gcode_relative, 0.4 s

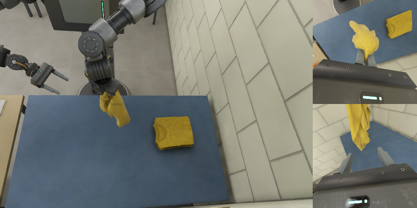R 409 -124 1142, 35 86 -37, 93 -38 0, 72. L 529 107 1294, -15 9 -99, 52 85 0, 6. Base. Camera 976 158 2075, -44 17 -88, 7 99 15

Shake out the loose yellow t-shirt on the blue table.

T1 G91 G1 X9.0 Y15.6 Z6.6 A1.9 B-0.8 C0.1 S68.2
T2 G91 G1 X2.9 Y2.2 Z-0.2 A0.0 B0.1 C-16.9 S7.1
